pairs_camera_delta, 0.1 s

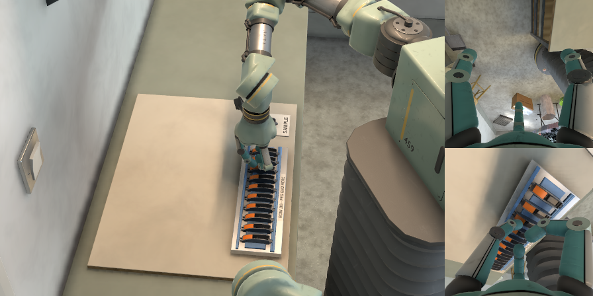R 76 33 1696, 1 70 71, 100 6 -7, 10, tips 0 -1 147, 16 10 109, -16 10 108. L 57 353 1065, 1 70 71, -31 -68 67, 142, tips 0 82 147, 71 -41 147, -71 -41 147. Base. Camera 2113, -1 -70 -71

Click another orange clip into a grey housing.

R: position x=+0 y=+1 z=+9 rotation rx=+0.1 ry=+0.0 rz=+0.0 grip=-1 thumb thumb_x=+0 thumb_y=+0 thumb_z=+0 index index_x=+0 index_y=-1 index_z=+0 middle middle_x=+0 middle_y=+0 middle_z=+1 | L: position x=+0 y=+0 z=+0 | base forward=+0 left=+0 turn_left=+0.0
